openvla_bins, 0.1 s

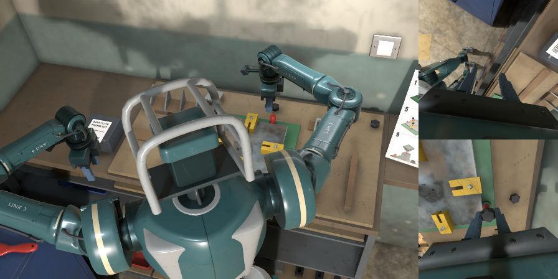R 206 -118 1603, 9 65 76, 19 -76 63, 29. L -337 86 1367, 9 65 75, 5 -76 65, 48. Base. Camera 1280, -9 -65 -76

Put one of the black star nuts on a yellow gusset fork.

124 128 126 125 109 106 1 128 128 128 128 128 128 111 128 128 128
